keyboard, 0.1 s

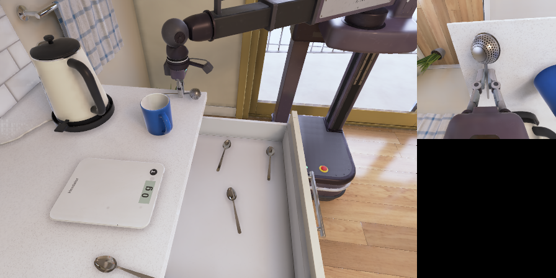R -94 478 686, 0 100 0, -13 0 -99, 4. Camera 1415, -1 71 70, 100 1 0

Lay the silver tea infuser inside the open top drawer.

> r6 x4
